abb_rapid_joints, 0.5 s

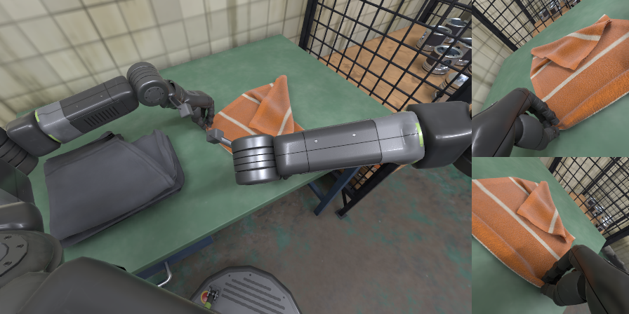R joints 100 2 -105 111 58 -98 127, 402 57 838, 1 0 -100, 96 -27 1, 0, tips 16 38 125, 22 52 126, 5 52 125, -12 47 121, -28 49 109. L joints 58 67 -55 110 67 -57 15, 504 286 839, 2 -1 -100, -90 44 -3, 0, tips 16 -39 124, 22 -53 126, 5 -54 126, -13 -47 122, -28 -49 109. Torso joints 221. Base. Head 20 49. Camera 119 29 1296, 53 22 -82, 34 -94 -4
T_ROB_R: MoveAbsJ [99.8,1.7,-104.5,110.8,57.5,-97.8,126.6], vmax, fine, tool0;
T_ROB_R: g_MoveTo 0.0;
T_ROB_R: Set_thumb [15.9,37.6,125.3];
T_ROB_R: Set_index [21.6,52.0,126.2];
T_ROB_R: Set_middle [5.4,52.1,124.5];
T_ROB_R: Set_ring [-12.3,47.0,121.2];
T_ROB_R: Set_little [-27.6,49.0,109.3];
T_ROB_L: MoveAbsJ [58.0,66.7,-54.7,110.1,67.1,-56.8,14.9], vmax, fine, tool0;
T_ROB_L: g_MoveTo 0.0;
T_ROB_L: Set_thumb [15.6,-38.8,124.4];
T_ROB_L: Set_index [22.3,-53.1,126.0];
T_ROB_L: Set_middle [4.9,-54.4,126.2];
T_ROB_L: Set_ring [-12.6,-46.9,121.9];
T_ROB_L: Set_little [-28.0,-49.4,109.5];
Set_torso [220.6];
Set_base [0.0,0.0,0.0];
Set_head [20.0,48.7];

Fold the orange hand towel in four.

T_ROB_R: MoveAbsJ [87.8,4.0,-96.4,109.1,49.2,-104.9,118.4], vmax, fine, tool0;
T_ROB_R: g_MoveTo 0.5;
T_ROB_R: Set_thumb [20.4,79.0,102.5];
T_ROB_R: Set_index [18.3,26.8,114.1];
T_ROB_R: Set_middle [5.2,42.7,119.5];
T_ROB_R: Set_ring [-12.3,46.9,121.2];
T_ROB_R: Set_little [-27.0,48.5,109.2];
T_ROB_L: MoveAbsJ [52.1,63.1,-48.8,107.3,66.5,-60.3,12.1], vmax, fine, tool0;
T_ROB_L: Set_thumb [20.1,-77.0,103.0];
T_ROB_L: Set_index [18.6,-30.6,114.8];
T_ROB_L: Set_middle [5.0,-41.2,119.6];
T_ROB_L: Set_ring [-12.6,-47.4,121.8];
T_ROB_L: Set_little [-27.9,-49.4,109.5];
Set_torso [265.2];
Set_base [0.0,0.1,0.0];
Set_head [19.9,48.6];
